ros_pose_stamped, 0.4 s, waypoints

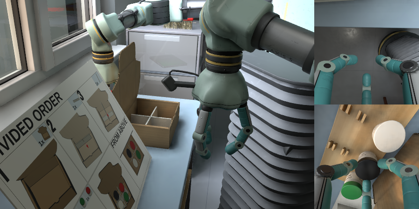R 591 -223 788, 0 0 -100, -84 55 0, 45, tips 0 -28 147, 27 16 147, -27 16 147. L 480 219 890, 0 0 -100, -3 -100 0, 40, tips 0 28 147, 24 -14 147, -24 -14 147. Base. Camera 768 657 1199, -33 -85 -41, -93 36 2
right_pose: {position: {x: 0.5910, y: -0.2225, z: 0.7878}, orientation: {x: -0.475, y: 0.880, z: 0.001, w: 0.000}}
right_gripper: {position: 0.0447}
right_thumb: {thumb_x: 0.0000, thumb_y: -0.0280, thumb_z: 0.1474}
right_index: {index_x: 0.0273, index_y: 0.0165, index_z: 0.1467}
right_middle: {middle_x: -0.0268, middle_y: 0.0159, middle_z: 0.1472}
left_pose: {position: {x: 0.4804, y: 0.2187, z: 0.8904}, orientation: {x: -1.000, y: 0.017, z: 0.001, w: 0.001}}
left_gripper: {position: 0.0397}
left_thumb: {thumb_x: 0.0000, thumb_y: 0.0282, thumb_z: 0.1466}
left_index: {index_x: 0.0241, index_y: -0.0140, index_z: 0.1468}
left_middle: {middle_x: -0.0239, middle_y: -0.0137, middle_z: 0.1468}
base: {forward: 0.0000, left: 0.0000, turn_left: 0.000}

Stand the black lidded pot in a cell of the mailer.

right_pose: {position: {x: 0.5883, y: -0.2277, z: 0.8212}, orientation: {x: -0.462, y: 0.887, z: 0.000, w: 0.001}}
right_gripper: {position: 0.0281}
right_thumb: {thumb_x: 0.0000, thumb_y: -0.0183, thumb_z: 0.1430}
right_index: {index_x: 0.0162, index_y: 0.0092, index_z: 0.1420}
right_middle: {middle_x: -0.0147, middle_y: 0.0087, middle_z: 0.1420}
left_pose: {position: {x: 0.4805, y: 0.2190, z: 0.8903}, orientation: {x: -1.000, y: 0.017, z: 0.001, w: 0.001}}
left_gripper: {position: 0.0399}
left_thumb: {thumb_x: 0.0000, thumb_y: 0.0281, thumb_z: 0.1466}
left_index: {index_x: 0.0239, index_y: -0.0139, index_z: 0.1471}
left_middle: {middle_x: -0.0242, middle_y: -0.0137, middle_z: 0.1470}
